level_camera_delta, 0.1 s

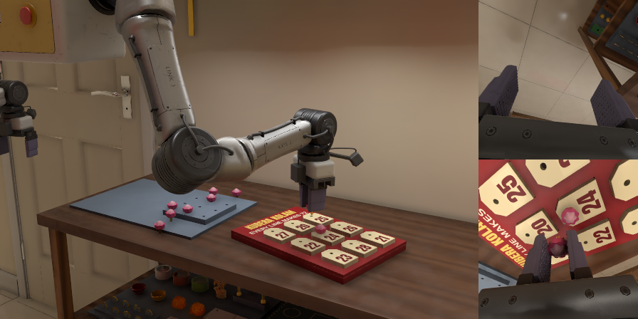R 158 403 1138, 0 100 1, 40 1 -92, 23. L -660 381 1558, 0 100 0, 94 0 -33, 94. Camera 499, 0 26 97, 100 1 0

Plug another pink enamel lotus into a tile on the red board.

R552502489499502500490 L500500500
